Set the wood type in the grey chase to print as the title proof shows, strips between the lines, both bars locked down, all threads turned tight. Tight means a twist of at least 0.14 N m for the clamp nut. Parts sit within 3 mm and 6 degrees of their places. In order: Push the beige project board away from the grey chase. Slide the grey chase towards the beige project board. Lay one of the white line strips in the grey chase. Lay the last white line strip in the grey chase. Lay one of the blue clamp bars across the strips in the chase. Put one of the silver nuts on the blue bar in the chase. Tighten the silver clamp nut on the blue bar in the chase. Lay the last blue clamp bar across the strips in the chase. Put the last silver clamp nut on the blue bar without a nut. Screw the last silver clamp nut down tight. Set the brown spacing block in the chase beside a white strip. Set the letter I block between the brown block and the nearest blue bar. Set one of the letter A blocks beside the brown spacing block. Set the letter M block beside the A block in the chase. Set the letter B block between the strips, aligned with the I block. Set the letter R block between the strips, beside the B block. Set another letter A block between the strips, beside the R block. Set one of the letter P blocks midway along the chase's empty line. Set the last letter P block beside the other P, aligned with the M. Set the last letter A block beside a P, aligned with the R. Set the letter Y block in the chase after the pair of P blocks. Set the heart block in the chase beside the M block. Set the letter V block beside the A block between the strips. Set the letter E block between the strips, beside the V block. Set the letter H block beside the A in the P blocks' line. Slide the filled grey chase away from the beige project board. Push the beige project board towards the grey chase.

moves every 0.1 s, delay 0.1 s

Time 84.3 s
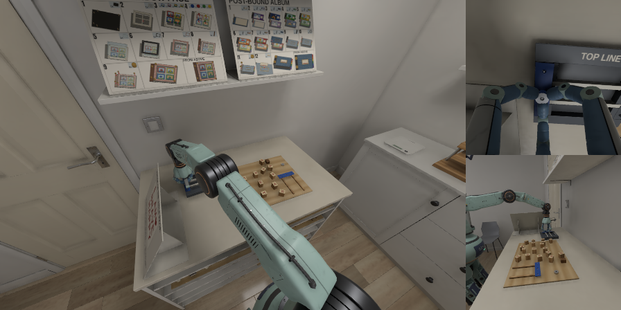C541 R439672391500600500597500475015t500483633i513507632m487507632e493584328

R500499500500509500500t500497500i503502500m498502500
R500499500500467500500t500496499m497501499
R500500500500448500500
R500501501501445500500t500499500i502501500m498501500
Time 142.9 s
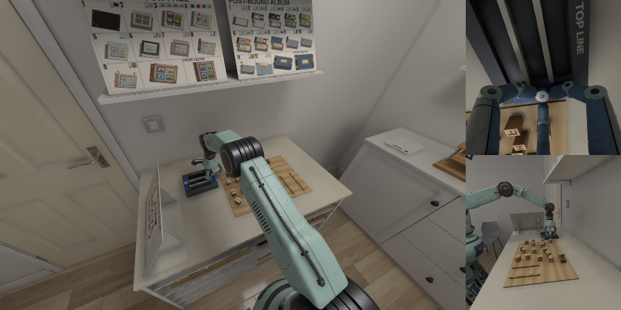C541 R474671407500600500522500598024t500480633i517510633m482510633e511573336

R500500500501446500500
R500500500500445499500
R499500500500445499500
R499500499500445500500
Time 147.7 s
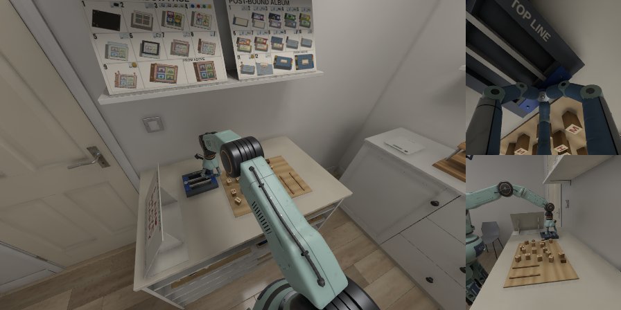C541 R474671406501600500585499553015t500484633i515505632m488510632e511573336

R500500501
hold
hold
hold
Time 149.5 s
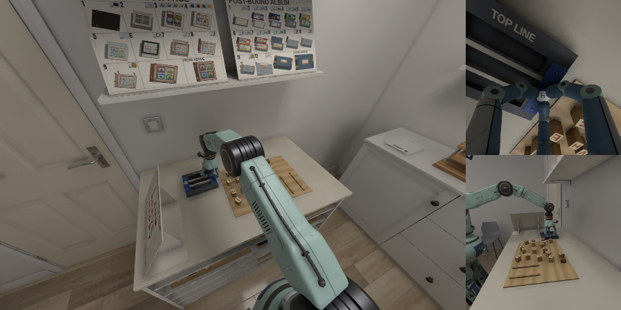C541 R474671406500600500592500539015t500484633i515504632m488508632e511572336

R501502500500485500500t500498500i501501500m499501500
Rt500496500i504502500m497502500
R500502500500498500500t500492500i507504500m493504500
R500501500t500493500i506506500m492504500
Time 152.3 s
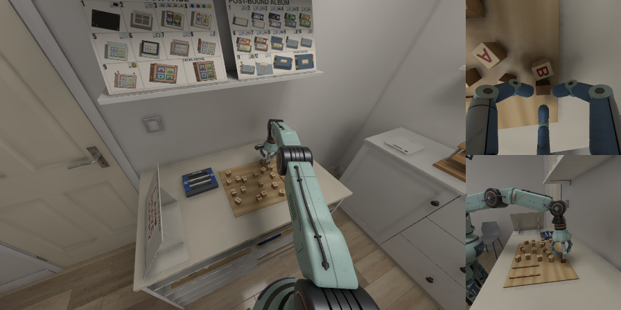C541 R560668440500600507524493597033t500475633i521512632m479513632e556590350

hold
hold
R500506501
R500511501
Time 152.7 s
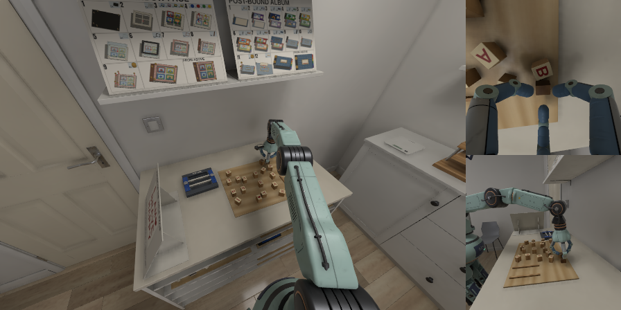C541 R560668440500600508524492597033t500475633i521512632m479513632e556590350

R500511501
R500509500
R500507500
R500505500
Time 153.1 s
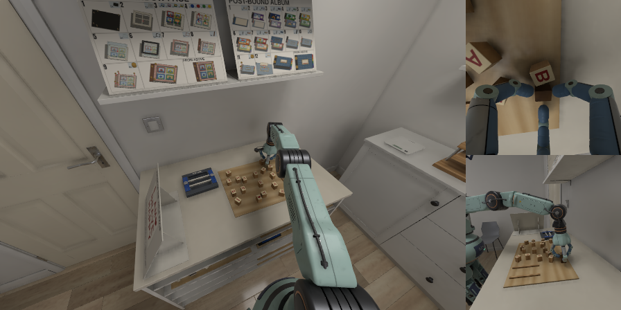C541 R560673440500600508524493597033t500475633i521512632m479513632e556594350

R500503500
hold
Rt500506500i496498500m504497500
hold
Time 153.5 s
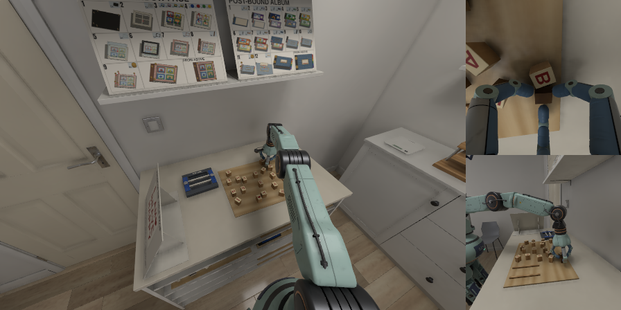C541 R560674440500600508524492597033t500475633i521512632m479513632e556595350

Ri496498500
Rt500503500i496498500m504498500
Rt500500499i497499499m503499499
Rt500503497i493497496m506496496
Rt500506495i490494492m510494493
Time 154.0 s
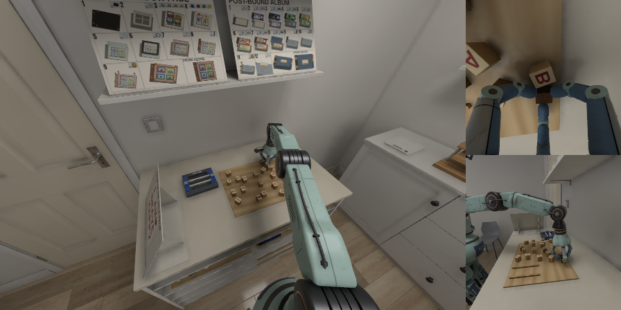C541 R560673440500600508524492597025t500480632i518510633m482510633e556594350

hold
hold
Rt500506497
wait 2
R500496500
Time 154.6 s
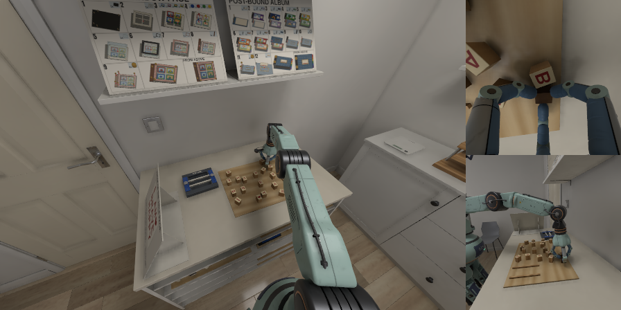C541 R560673440500600508524492597025t500480632i518510633m482510632e556594350

R500490500500499500500
R499477500500498500500
R495468499500494499500
R475472493500480498500
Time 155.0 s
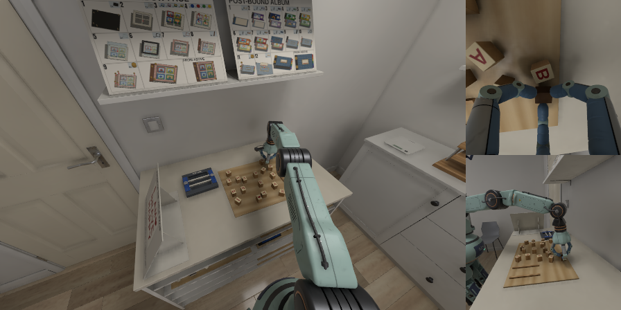C541 R560668440500600508523492597025t500480632i518510632m482510632e556591350

R454481486500466498500
R444489483499458497500
R442496483499452497500
R445500483499450497500
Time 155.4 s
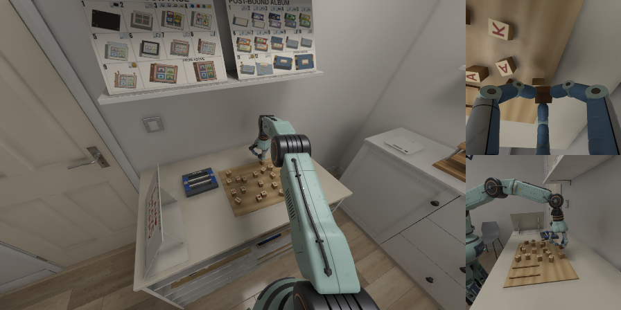C541 R540659434500600507468493595025t500480632i518510632m482510632e544573346

R449500484499451497500
R451500485499451497500
R452500486499450498500
R452500486499449498500
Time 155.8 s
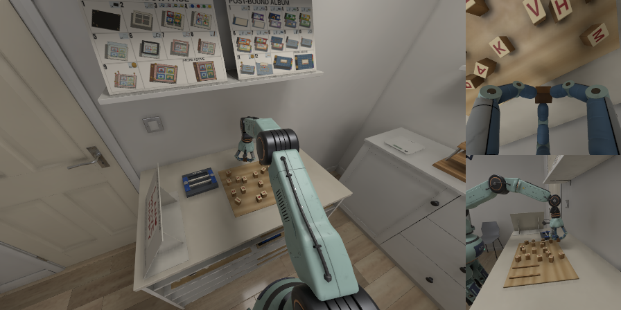C541 R517659427500600506411497546025t500480632i518510632m482510632e533569343

R453500486500450498500
R453500486500451499500
R451500486500450499500
R449500485500449499500
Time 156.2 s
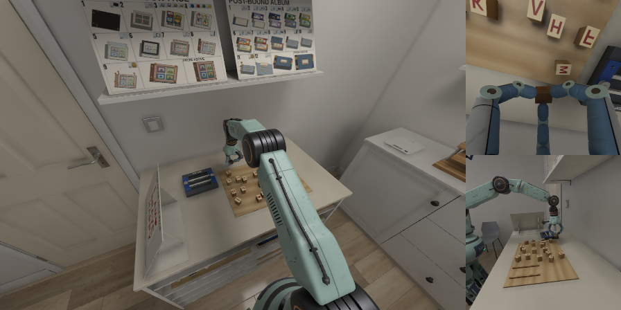C541 R499659422499600504402500481025t500480632i518510632m482510632e525569340

R448500484500450499500
R445502484500450499500
R444504483501452499500
R451510485501461500500
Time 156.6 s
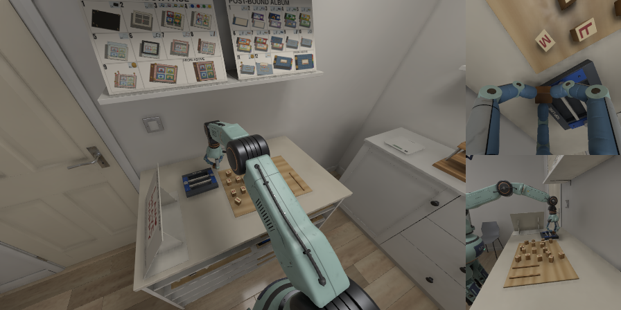C541 R476659415498600503443501418025t500480632i518510632m482510632e513574338

R462514489500471500500
R479514494500482500500
R492511498500491501500
R499505500
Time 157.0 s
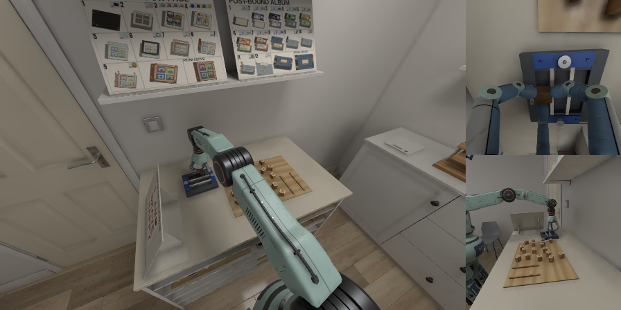C541 R459665409498600502486502401025t500480632i518510632m482510632e505583336

hold
hold
Rt500505497i489494492m510496494
hold
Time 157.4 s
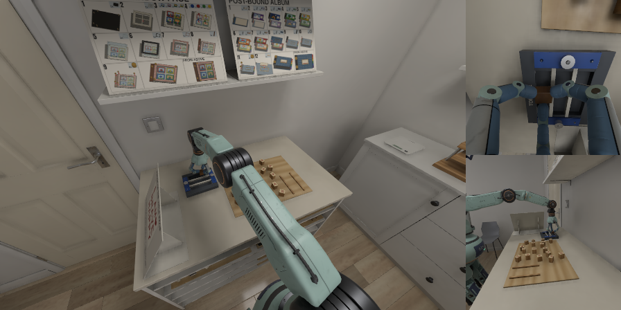C541 R459666409497600502489501401025t500480632i518510632m482510632e505584336

hold
R500504500502499500500
R500508501
R500508501501499501500
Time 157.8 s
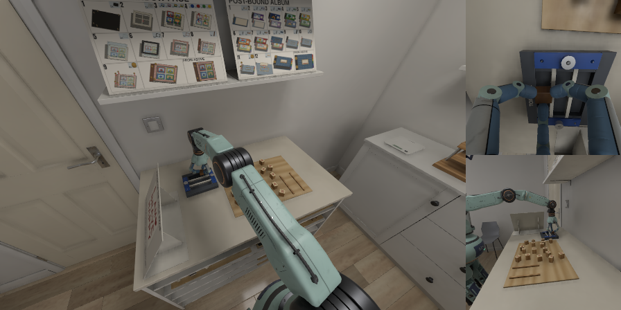C541 R459667409497600503490503401025t500480632i518510632m482510632e505583336

R500506500
R500503499
R500502498
R500502500498500499500
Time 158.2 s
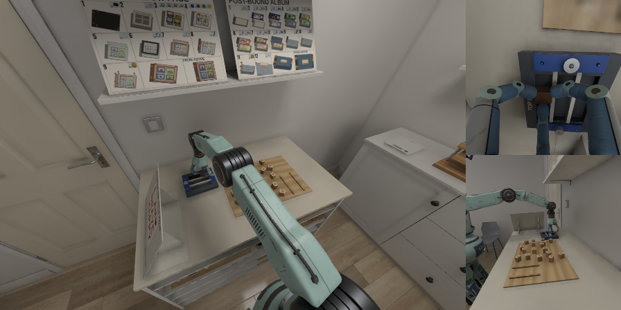C541 R459669409496600504490503401025t500480632i518510632m482510632e505583336

R500503502496500498500
R500507502497500498500
R500507501
R500504500499500500500
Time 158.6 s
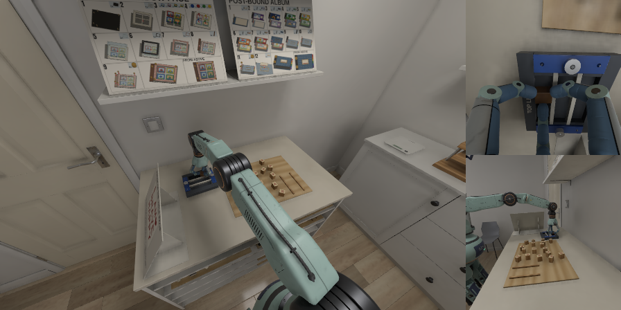C541 R459671410498600500490500400025t500480632i518510632m482510632e504590337

R500501500
hold
hold
Rt500503499i494497497m505498498
Rt500501500i499500500m501500500
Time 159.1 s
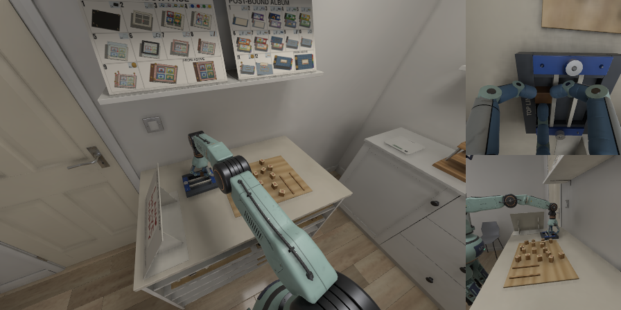C541 R459672410498600499490499400025t500480632i518509632m482510632e504593337

Rt500498500i502501500m498501500
Rt500497500
hold
Rm499501500
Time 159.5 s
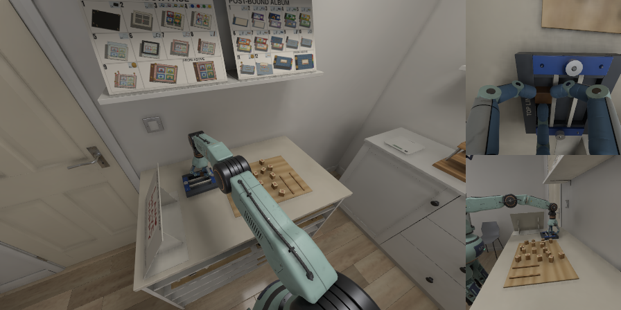C541 R459672410498600499490499400027t500478632i519510632m481510632e504593337

Ri501501500
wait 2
Rm500501500
hold
R500497500t500499500i501501500m499501500
R500493500500502500500
R505486495500510500500
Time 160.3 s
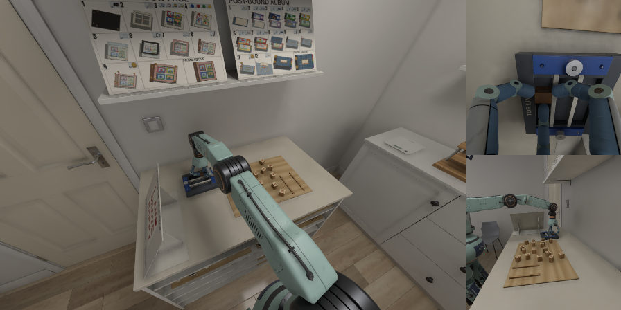C541 R459672410498600499490499400031t500476633i521511632m480512632e504592337

R514479487500523499500
R523477479499534499500
R530486472499543500500
R534493468499549499500
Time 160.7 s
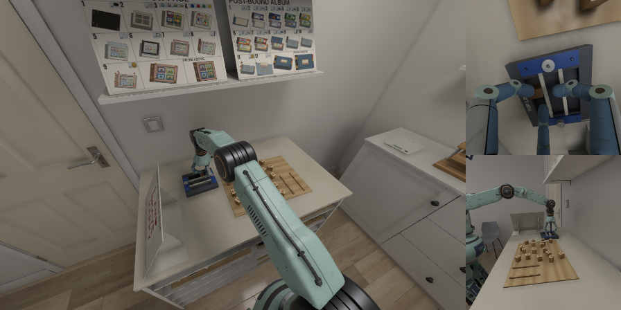C541 R465664405499600500459499409033t500476633i521512632m479512632e507573334

R535497467498551499500
R534500469498552499500
R533500470499553499500
R531500471499551499500
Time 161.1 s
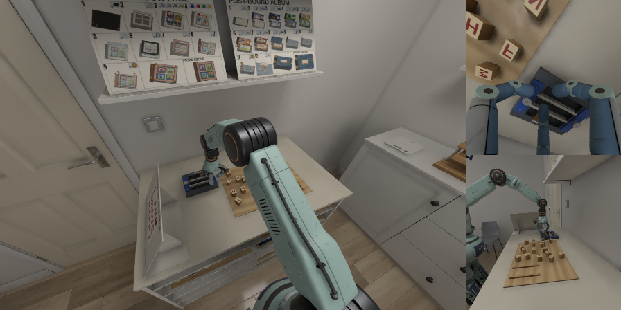C541 R480662391499600500407499463033t500476633i521512632m479512632e515552327

R532500471498552499500
R533500470498553499500
R534500469499551499500
R535501467499549499500
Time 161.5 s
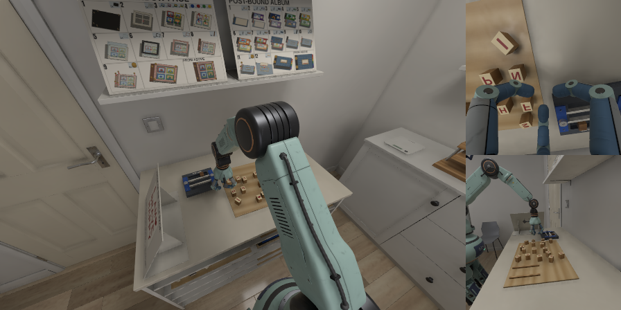C541 R494662378499600500409499541033t500476633i521512632m479512632e522540321

R534504468499544500500
R529507474500535500500
R518508484500522499500
R508507493499511499500
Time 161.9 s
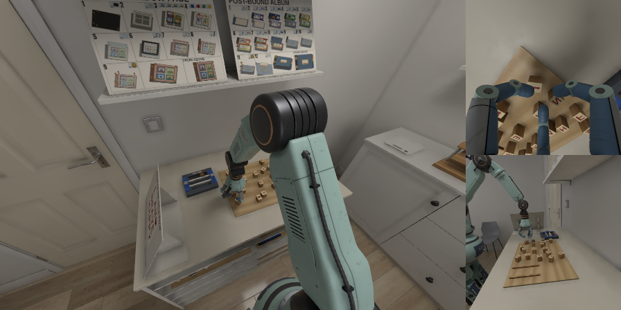C541 R508664365499600501453499588033t500476633i521512632m479512632e528533315

R502504498
hold
hold
R500505501500499500500
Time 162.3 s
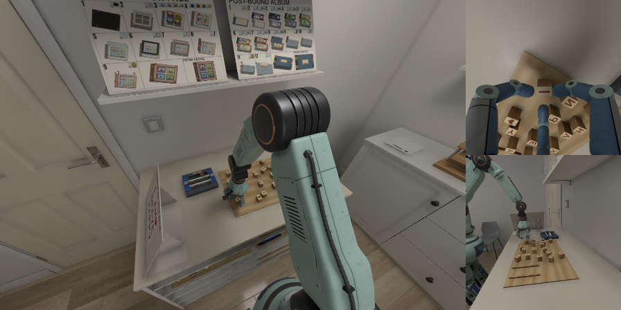C541 R511666363500600500462500592033t500476633i521512632m479512632e529533315

R499510501
R499511501500499500500
R500508501500499500500
R500506500
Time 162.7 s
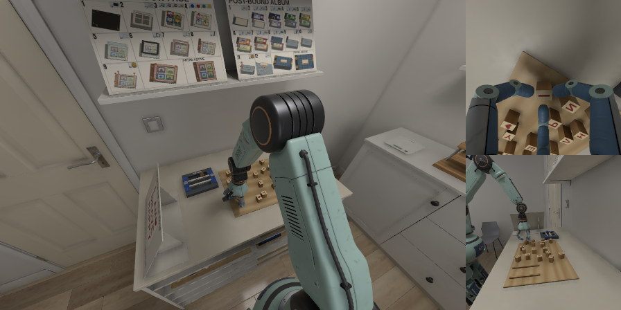C541 R510669363500600500461500592033t500476633i521512632m479512632e528535317

R500505500
hold
hold
Rt500505500i496498500m504498500
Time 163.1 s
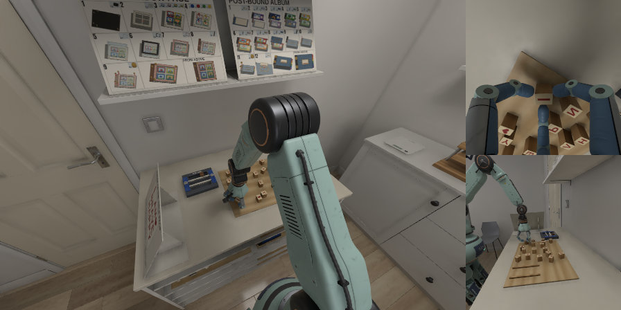C541 R511671363500600500460500592033t500476633i521512632m479512632e528536319

hold
Rt500505500m504498500
Rt500499500i500501500m500499500
Rt500501498i496498498m504498497
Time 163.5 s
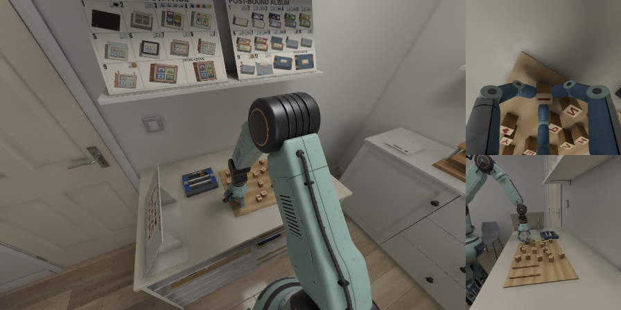C541 R511671363500600500460500592026t500480633i519511633m481511633e528536319

Rt500502498i495498497m505497497
Rt500503498
Ri496498498
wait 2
R500496500i495497498
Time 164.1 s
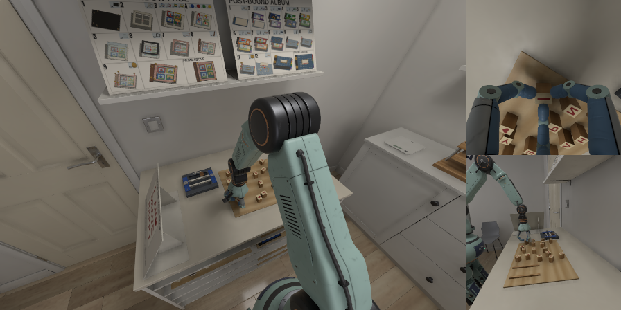C541 R510671363500600500460500592025t500480632i518510632m482510632e528536319

R500489500t500503499m505497498
R498477502i494497497m506497497
R494469506500502500500t500504498i493496496m507496496
R479473520501506501500t500505497
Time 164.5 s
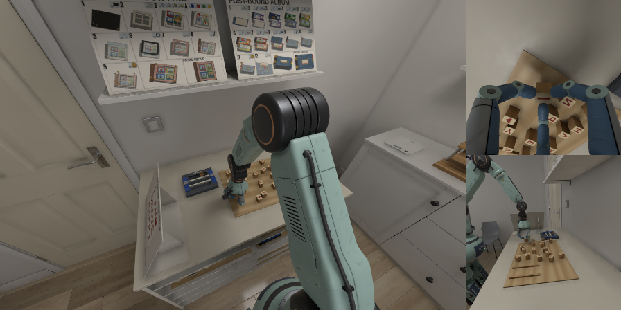C541 R510664364500600500461500592025t500479632i518510632m482510632e529533316

R464483536502510501500t500506497i492496495m508496495
R456493544502513501500i491495495m509495495
R454499546502514502500i490495494
R455501545503515502500t500507496m509495494
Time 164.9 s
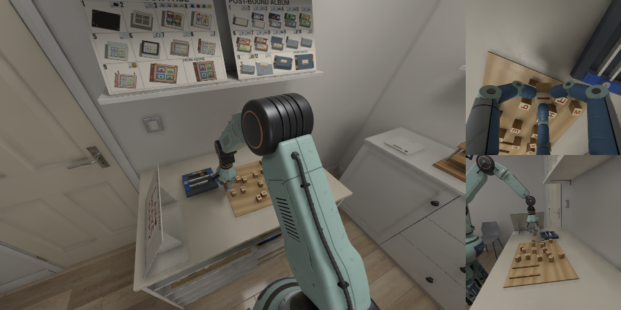C541 R492657382499600503479497598025t500480632i518510632m483510632e522539320

R455501545503516502500
R455501544503515502500
R456503545503514503500
R460506540503512503500
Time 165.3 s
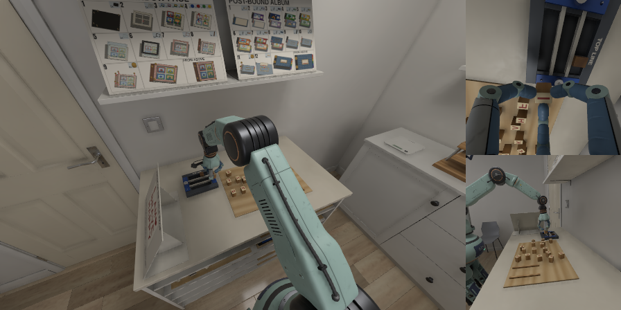C541 R472657401498600507502493600025t500480632i518510632m483510632e512558329

R469509531502508502500
R481510519502505501500
R492509509
R498505503501501501500
